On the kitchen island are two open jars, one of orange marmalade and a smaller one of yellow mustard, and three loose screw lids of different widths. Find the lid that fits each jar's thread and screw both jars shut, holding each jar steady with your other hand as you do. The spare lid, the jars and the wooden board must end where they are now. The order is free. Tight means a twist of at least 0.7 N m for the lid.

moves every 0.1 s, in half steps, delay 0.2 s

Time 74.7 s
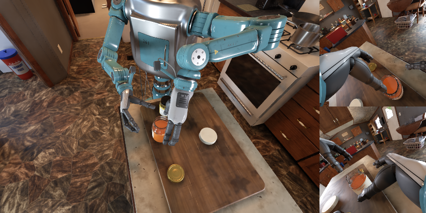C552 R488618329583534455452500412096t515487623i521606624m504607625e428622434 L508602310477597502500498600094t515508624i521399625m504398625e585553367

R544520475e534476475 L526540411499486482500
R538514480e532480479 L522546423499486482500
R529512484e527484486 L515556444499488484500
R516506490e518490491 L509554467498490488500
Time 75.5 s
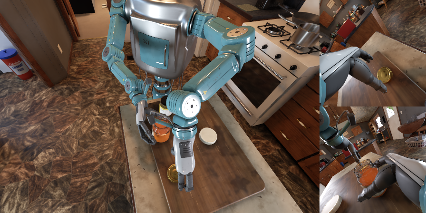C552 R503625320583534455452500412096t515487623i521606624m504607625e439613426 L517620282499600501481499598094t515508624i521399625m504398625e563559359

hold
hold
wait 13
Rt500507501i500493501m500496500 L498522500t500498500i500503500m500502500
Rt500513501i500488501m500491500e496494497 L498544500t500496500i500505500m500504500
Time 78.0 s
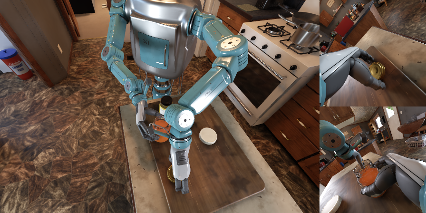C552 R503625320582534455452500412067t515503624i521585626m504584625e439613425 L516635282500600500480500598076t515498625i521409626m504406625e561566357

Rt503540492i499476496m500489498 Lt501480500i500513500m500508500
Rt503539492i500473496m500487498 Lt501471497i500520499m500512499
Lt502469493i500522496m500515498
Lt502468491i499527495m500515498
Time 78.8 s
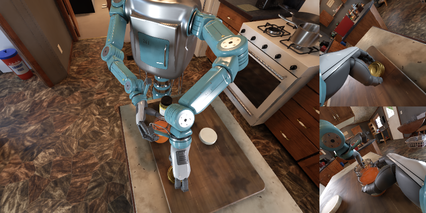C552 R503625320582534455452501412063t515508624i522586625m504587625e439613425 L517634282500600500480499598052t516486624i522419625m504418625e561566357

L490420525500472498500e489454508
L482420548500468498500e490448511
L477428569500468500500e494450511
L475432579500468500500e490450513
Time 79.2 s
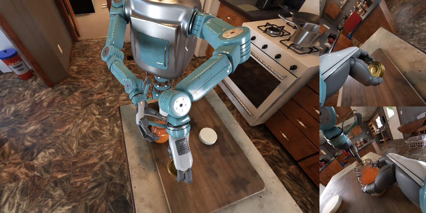C552 R503625320583534455452501412063t515508624i522586625m504587625e439613425 L515620286500600500464500593052t516486625i522419625m504418625e560559358

L473438583502468498500e484456514
L471438582502468498500e477456515
L471440582500468500500
L473446581500466500500
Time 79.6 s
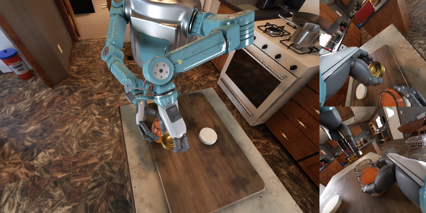C552 R503625320583534455452501412063t515508624i522586625m504587625e439613425 L510605302500600500442500582052t516486625i522419625m504418625e558549361

L477464571502466500500
L483504546502470500500
L490540523502476498500
L497550508502482498500
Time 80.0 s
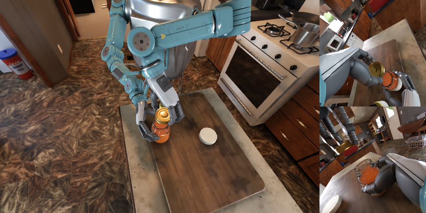C552 R503625320583534455452500412063t515508624i522586625m504587625e439613425 L504595318499600499424500565052t516486625i522419625m504418625e553542364

L500538502502488500500
L502520500
hold
L500500500
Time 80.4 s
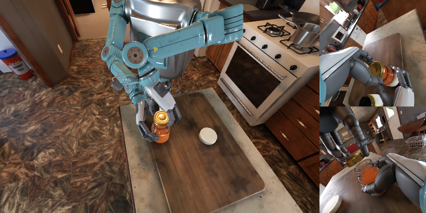C552 R503625320583534455452501412063t515508624i522586625m504587625e439613425 L504604320500600500417500556052t516486625i522419625m504418625e549546362

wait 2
L498508502e496498501
L494518501e492500501
L494518499
L498514500500502500500
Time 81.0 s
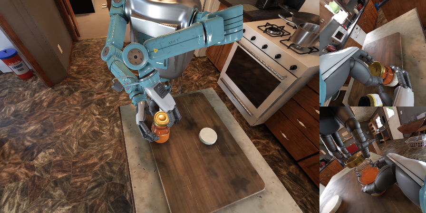C552 R503625320583534455452500412063t515508624i522586625m504587625e439613425 L504605320500600500417500556052t516486625i522419625m504418625e549546362

L502512502500512500500
L502510500500526500500
L500510500500534500500
L500512502500536500500
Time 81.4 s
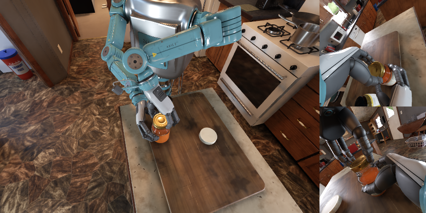C552 R503625320583534455452501412063t515508624i522586625m504587625e439613425 L503609320500600500419500559052t516486625i522419625m504418625e549547362

L500508502500536500500
L500504502500534500500
L500502502500522502500
hold
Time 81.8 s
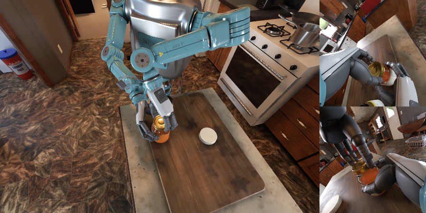C552 R503625320582534455452500412063t515508625i522586625m504587625e439613425 L503611320500600500437500578052t517486625i522419625m504418625e555547362

hold
L502504500502542500500e540500504
L502506500502584500500
L506506501500600500500e593514513
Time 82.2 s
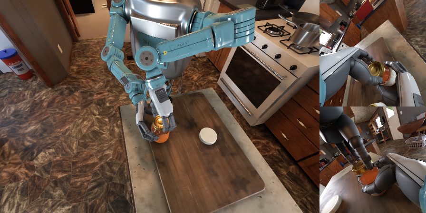C552 R503625320582534455452500412063t515508624i522586625m504587625e439613425 L503611320500600500445500584052t517486625i522419625m504418625e558547362

L504506501500602500500
L502506500502604500500
L504506501502602500500e570530517
L504506499502596500500
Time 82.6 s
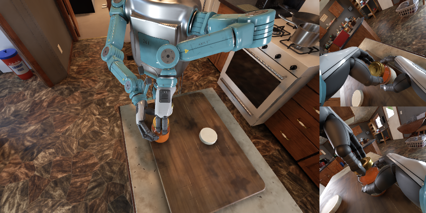C552 R503625320582534455452501412063t515508625i522586625m504587625e439613425 L503611320500600500509500600052t517486625i522419625m504418625e576549364

L502506498502588500500
L502506498502584500500
L500506498500582500500t501465491i498525495e504542490
Re498498500 L500506498500584500500e487556482
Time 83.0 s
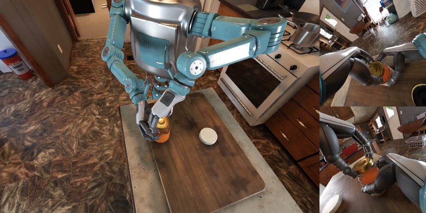C552 R504625320582534455452501412063t515508625i522586625m504586625e439613425 L504611320501600500567500575052t517486625i522419625m504419625e587556367

L503506496502592498500e466558474
L503506496502600498500
L501506496502602500500
L500506498502592500500
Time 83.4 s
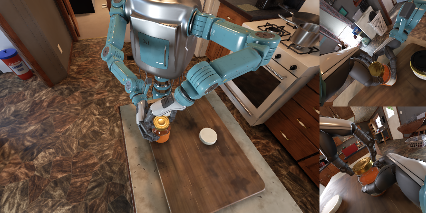C552 R504625320582534455452501412063t515508625i522586625m504586625e439613425 L504611320500600499598500522052t517486625i521419625m504419625e584566364

L500506500502556500500t499465490m502512497
L500504500500522498500
L500504500500504498500
R500500500
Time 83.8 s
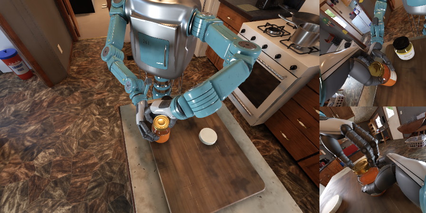C552 R503625320582534455452501412063t515508625i522586625m504586625e439613425 L504611320499600500589501454052t518486625i521419625m504419625e570570358

Lt499474495i499518497m501508498
Lt500492500i500505500m500503500
Lt500501500i500499500m500499500
Lt500501500i500498500m500499500
Lt500501500i500498500m500498500
Lt500501500i500498500m500498500
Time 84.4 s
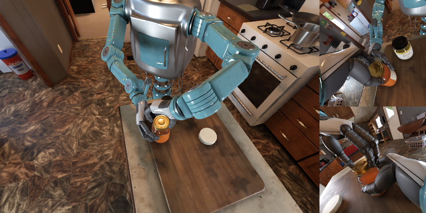C552 R504625320582534455452500412063t515508625i522586625m504586625e439613425 L504611320499600500588501452054t517488625i521419625m504419625e569570358

Lt500507499i500494500m500494500
Ri498473496m501487498 Lt499510499i500490500m500489500
L500500500t499508500i500493500m500492500
Lt499503500i500498500m500498500
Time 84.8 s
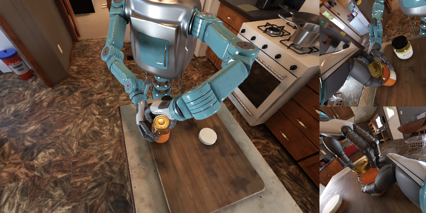C552 R504625320582534455452500412063t515508625i522586625m504587625e439613425 L504612320500600500588500452061t517491624i521414625m504415625e569570358

L500500500500490500500
L500500502500452498500e550490514
L500500502500416498500
L499498504500404502500
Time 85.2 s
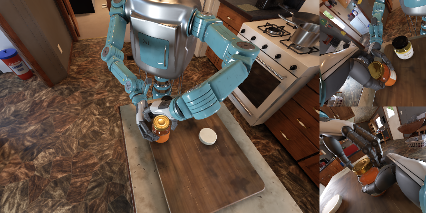C552 R504625320583534455452500412063t515508625i520586625m504586625e439613425 L504612320500600500588500453075t516499624i521408625m504408625e570570358

L498500502500404502500e564480528
L496500501500408502500
L496498501500410502500
L498498500500410500500
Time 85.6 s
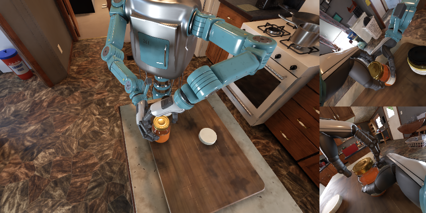C552 R504625320583534455452500412063t515508625i520585625m504586625e439613425 L504612320501600500598499519074t516498624i521408625m504409625e585566364

L498500498500410500500
L498500498500408502500e471476491
L498500498500402502500
L499498496500396500500
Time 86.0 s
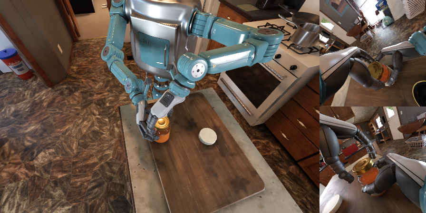C552 R504625320583534455452500412063t515508625i520585625m504586625e439613425 L503612321501600500566499575074t516498624i521408625m504409625e587562365

L499500496500394500500e414472478
L499500496500394500500
L498498498500394500500
L498500500500406500500
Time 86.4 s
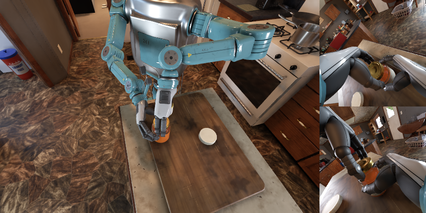C552 R504625320582534455452500412063t515508625i520585625m504586625e439613425 L503612320500600501497499600074t516498624i521408625m504409625e574556362

L500502500500446498500
hold
hold
hold
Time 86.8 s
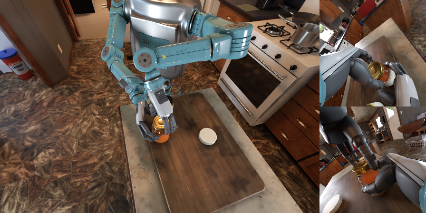C552 R503625320583534455452500412063t515508625i520585625m504586625e439613425 L503612320500600500439500579074t516498624i521408625m504409625e558556359

L498500500500500500500
Lt499497500m500501500
Lt499491500i500506500m500507500
Lt500486500i500512500m500512500
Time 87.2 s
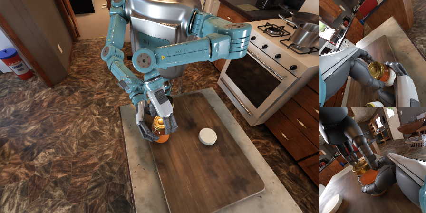C552 R503625320582534455452500412063t515508625i520585625m504586625e439613425 L503612320500600500438500578074t516498624i521408625m504409625e557556359

Lt500487500i500511500m500512500
Lt500489500i500511500m500512500
Lt500493500i500504500m500502500
Lt501478497i499512499m500506499
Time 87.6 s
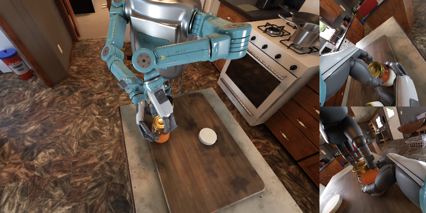C552 R504625320582534455452500412063t515508625i520585625m504586625e439613425 L503612320500600500438500578055t515488624i521417626m504417625e557556359

Lt503465492i499521496m500511497
L500502500500502500500t503464491i499523496m500513497
L502502500500532500500t503463490i499525495m500515497e528492504
L502502500500574500500
L502502502502600500500
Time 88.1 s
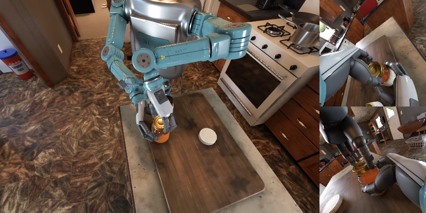C552 R503625320583534455452500412063t515508625i520586625m504586625e439613425 L503612320500600500438500579053t515486624i521419626m504418625e558556359

L502502502502608500500
L502502502500608500500e590520522
L502502502500608502500
L502502500500604502500t500463490
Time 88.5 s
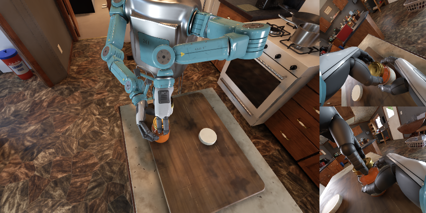C552 R503625320582534455452500412063t515508625i520585625m504586625e439613425 L503612320500600501499499600052t517486625i521419626m503418625e574557361

L502502500500596502500
Rt502539491i500473496 L502500498500578502500e521514507
L500500498500542500500
hold
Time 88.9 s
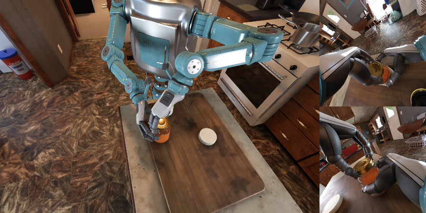C552 R504625320582534455452500412063t515508625i520585625m504586625e439613425 L503612321500600500568500573052t516486625i521419626m503418625e588562366

L500500500500502500500
Lt498463490m502514497
hold
L502500500500510500500
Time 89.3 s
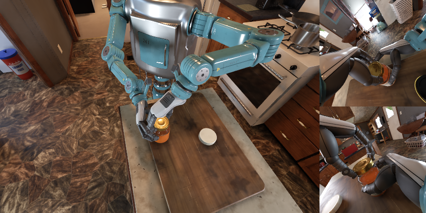C552 R503625320582534454451500413063t515508624i521586625m504586625e439612426 L503612320500600500580500560052t518486625i520419626m503419625e588562366

L502502500500530500500
L502502498500546500500t497463489
L502502498500552500500
L502500498500546500500
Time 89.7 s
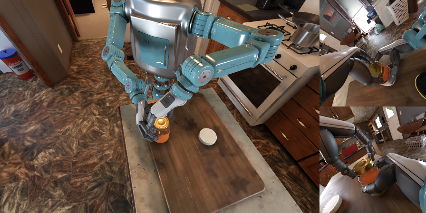C552 R503625320582534454451500413063t515508624i521585625m504586625e439613426 L503612320500600500585500552052t518486625i520419626m504419625e588563366

L500500498498528500500t491463489
L500502500
Lt488464489
hold
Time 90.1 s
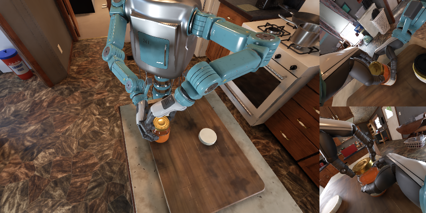C552 R503625320582534453450500413063t517508625i521585625m504586624e440613426 L504612320500600500596500527051t523485624i519419625m503419625e586566364

Rt499539491m501489499 L500502500500510500500t487464489i502525495
L500502498500524500500
L500502498500532500500t486464489
L500502498500522500500t485464489
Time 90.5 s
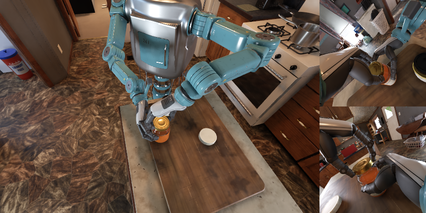C552 R503625320581534453450500413063t517508625i521585625m504586624e440613426 L504612320500600500597500526051t522485624i519419625m503419625e586566364

hold
Lt484464488m503514496
hold
Rt498524497i500484499m500493500 L500502498500502500500t483463488
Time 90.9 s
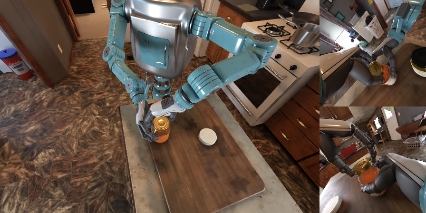C552 R503625320581534453450500414063t517508625i520585625m504586625e440613426 L504612320500600500599500514051t522485624i521419626m503419625e584567363

Rt499504500i500497500m500499500 L502502500500488500500e506488503
Rt500499500i500501500m500501500 L502502502500478500500
Rt499499500m500501500 L500502502500474500500t490463489i499522496
Rt499499500i501500500m500502500 L498502500500476502500t501464490i498519496
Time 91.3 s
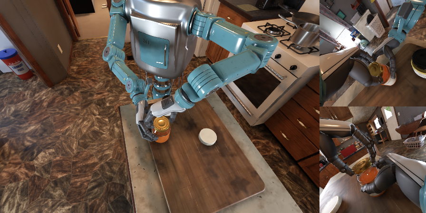C552 R503625320581534453450501414064t518507625i520587625m504586625e440613426 L504612320500600500598500519051t514486624i522420625m504418625e585565364

Rt500497500i500500501m500503500 L496502499500486502500t512466493i498516497
Rt499492499i501504500m500508500 Lt517468494i498514497
Rt499489499i501510500m500512500 L498502498t517468494i497513497
R493498503t499488499i501515498m500515500 Lt515467494i497514497m499515497
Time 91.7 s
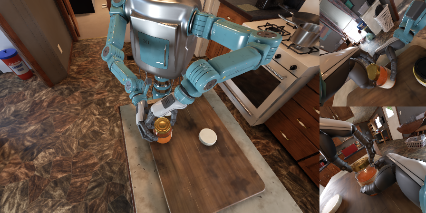C552 R503625320582534454451501413069t517505625i520591625m504588625e439613426 L504612320500600500594500534048t495484621i524425625m507417625e587564365

R476490510t499490500i500511499e463498504 Lt512465493i497516497
R456482521i500503500m500505500e432488506 L500494498500498500500t510463491i498519496m499516497
R438474533i500498501m501500500e411480514 L503476496500492498500t508462490
R430468544m500499500e405482526 L516460490500484500500t508462490i498521495m500516496
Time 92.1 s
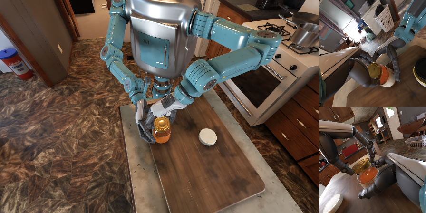C552 R502624321582534455452500412096t516491623i521606624m504605625e436613426 L504612320500600500594500535051t508486624i523422625m506418625e587564365

R434468560500496500500e407490538 L542460476498476502500
R454478576500492500500e416498545 L571474463500470500500t507462490
R490494588500486500500e438512547 L589486451500468500500
R520508594500480500500e458524546 L595494448500468500500
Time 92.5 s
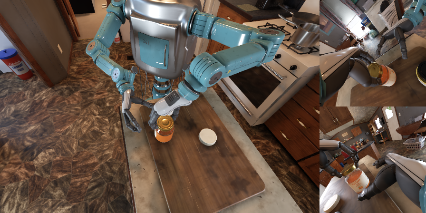C552 R489618329582534455452500412096t516489623i521604625m504605625e416610431 L506607319500600500591500542051t511486624i523422625m505418625e590562367

R528510590500480500500e471522540 L595498448500468500500
R523508572500484500500e477514531 L595498448500468500500t507462489
R517508549500490500500e485508520 L595498448498468498500
R511506530500494500500 L593500450498468498500
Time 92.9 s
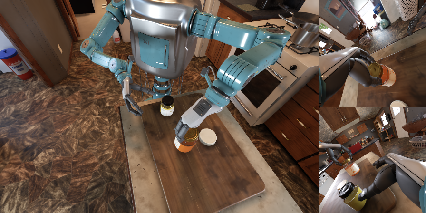C552 R488617348587534464461500408096t516489623i521604625m504605625e406614441 L525605308500600501578500562051t512486624i523422625m505418625e598564371

R506502515 L584502453498470500500
L569510462500474500500
L538522480500480500500
L515528492498486500500
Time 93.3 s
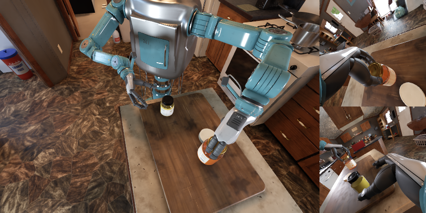C552 R491619358589535469467500406096t516489623i521604625m504605625e404615444 L548606296500600500559500581051t516486624i523421625m505418625e602566374

L502522498
L500512502
L498504502500500498500
hold
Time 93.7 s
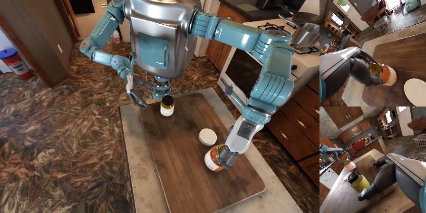C552 R491619358589534469467500405096t516489623i521604625m504605625e404615444 L553611293500600500550500587051t516486624i523421625m505418625e603568375

L500500500
hold
Rt499509501i500494500m500495500 L502502500t502477496i498514498m500509498
Rm500494500 Lt500496500i500502500m500502500
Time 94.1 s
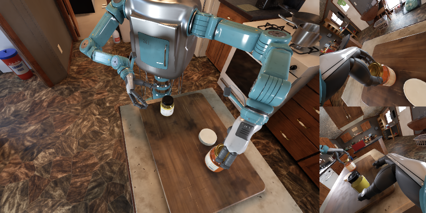C552 R491619358589534469467500405096t516489623i521604625m504605625e404615444 L553612293500600500550500587051t516486624i523421625m505418625e603568375

Ri500494500m500494500 Lt500501500i500499500m500499500
Ri500499500m500499500 Lt499501500i500499500m500498500
Rt500501500i500498500m500496500 Lt499501500i500498500m500498500
Lt499502500i500498500m500498500
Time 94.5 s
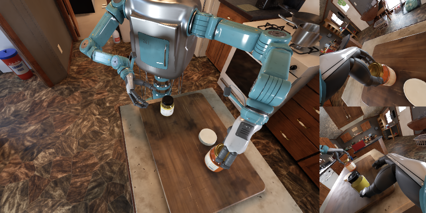C552 R491619358589534469467500405086t515498624i521598625m504599625e404615444 L553612293500600500550500587054t517488624i523419625m504418625e603568375

Lt499508499i500493500m500493500
L500500500t499511499i499488499m500489500
Lt499508500i499491500m500492500
Lt499503500i499497500m500498500
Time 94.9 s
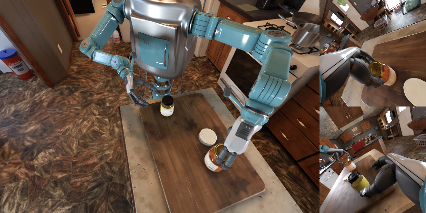C552 R491619358589534469467500405082t515498624i521596625m504596625e404615444 L553612293500600500550500587059t516490624i523416625m504415625e603568375

L498492500500502502500i499502500m500502500
L498474500500510502500t500499500
L495460507500518500500
L482460527500526498500
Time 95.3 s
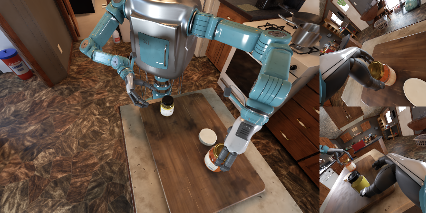C552 R491619358589534469467500405082t515498624i521595625m504595625e404615444 L553611293500600500550500586076t515499624i522408625m504407625e603568375

R507504497 L466470547500530500500
R520512491 L451488569502534500500e514498514
R537520486 L443500582502536500500e516500517
R551524482 L438504587500538500500e516504517
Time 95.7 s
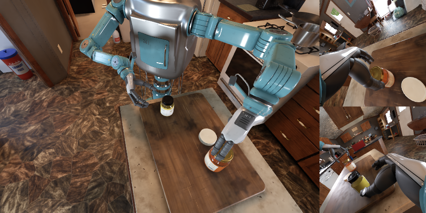C552 R492619358589534469467500405082t515498624i521595625m504595625e404615444 L549604298500600500565500576075t515498624i521409625m504408625e604567376

R558526479 L438506587500538500500e511504510
R556522480500500500500 L438506585502538500500
R547518485 L438504587502538500500
R536514489 L438504587502536500500
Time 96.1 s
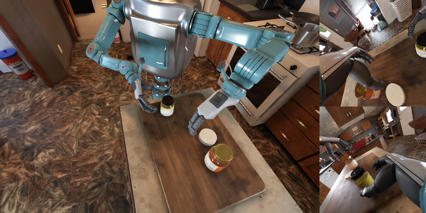C552 R502624354589534470468500405082t515498624i521595625m504595625e414619440 L536604316501600499583500556075t515498624i521409625m504408625e607567379

R524510492 L438506587502536500500
R511504496 L438506585502538500500
L441508582502536500500
R500500500 L449516569502534502500e482492487
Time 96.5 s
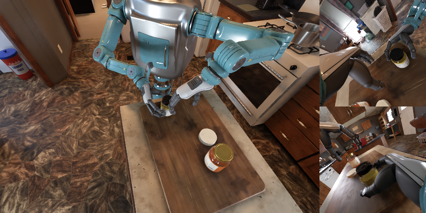C552 R510627351589534470468500405082t515498624i521595625m504595625e422622437 L523605335501600499595499531075t515498624i521409625m504408625e606567378

L462526551502530502500e484496485
L482534527500522500500e490504488
L494538509500514500500e493508493
L498532500
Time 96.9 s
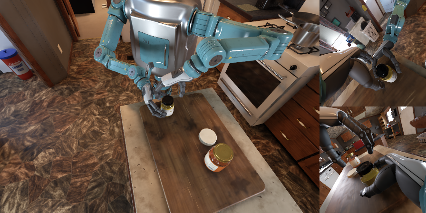C552 R511627351589534470468500405082t515498624i521595625m504595625e423622437 L512608350500600500600500506075t515498624i521409625m504408625e602566375

L500524500500502500500
hold
L500504500
hold
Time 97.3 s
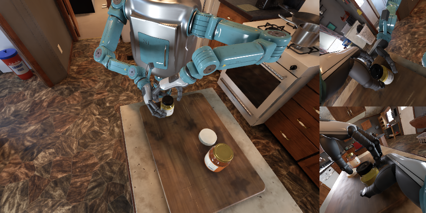C552 R511627351589534470468500405082t515498624i521595625m504595625e423622437 L511615352500600500600500499075t515498624i521409625m504408625e602567374

hold
Rt500506500i500494500m500495500 Lt500494500i500506500m500504500
Rt500511500i500489500m500489500 L500500498t500493500m500505500
R498500498t500513500i500487500m500487500 Lt500494500i500505500m500505500
